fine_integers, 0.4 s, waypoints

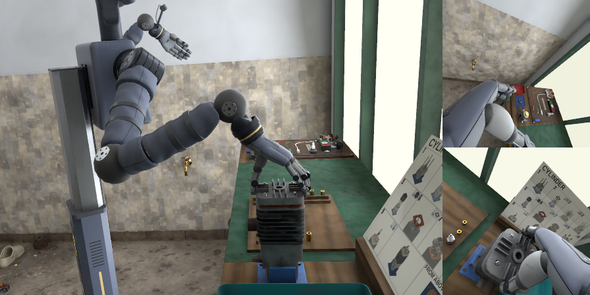R 222 -649 240, -6 3 -100, 84 -54 -7, 96, tips 15 -1 125, 21 114 118, 4 113 122, -13 113 118, -28 109 99. L 479 370 555, 64 -54 -54, -44 -84 32, 96, tips 15 12 123, 21 -106 124, 4 -106 125, -13 -107 122, -28 -104 102. Base. Camera -273 -1347 576, 45 86 -26, 88 -48 -7
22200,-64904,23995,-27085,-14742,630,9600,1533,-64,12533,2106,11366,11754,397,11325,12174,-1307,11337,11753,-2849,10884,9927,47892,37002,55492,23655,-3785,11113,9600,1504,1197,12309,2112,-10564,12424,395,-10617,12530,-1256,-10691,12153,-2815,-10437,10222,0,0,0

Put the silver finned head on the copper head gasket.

22241,-64886,23363,-27110,-14755,617,8456,1450,945,12632,2117,11070,11853,413,10739,12273,-1272,11102,11838,-2842,10901,9921,47882,37107,55467,23648,-3780,11115,9600,1503,1195,12310,2112,-10563,12425,395,-10616,12531,-1257,-10692,12153,-2816,-10436,10223,2,-1,2
